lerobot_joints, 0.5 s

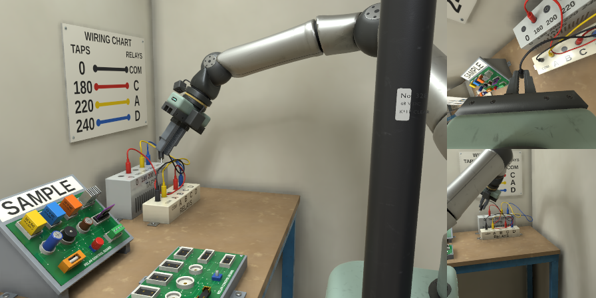R joints -23 51 60 79 -16 49 6, 300 611 182, -31 49 -82, 82 -30 -49, 10. Torso joints 455. Base. Camera -525 201 343, 94 30 -18, 30 -95 0
{"j1.pos": -23.4, "j2.pos": 50.7, "j3.pos": 59.5, "j4.pos": 78.6, "j5.pos": -15.6, "j6.pos": 49.4, "j7.pos": 6.5, "grip.pos": 9, "t1.pos": 455.2, "forward.pos": 0.0, "left.pos": 0.0, "turn_left.pos": 0.0}

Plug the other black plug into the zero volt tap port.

{"j1.pos": -31.9, "j2.pos": 54.1, "j3.pos": 56.7, "j4.pos": 73.8, "j5.pos": -32.5, "j6.pos": 27.2, "j7.pos": -12.7, "grip.pos": 0, "t1.pos": 455.2, "forward.pos": 0.1, "left.pos": 0.0, "turn_left.pos": 0.0}
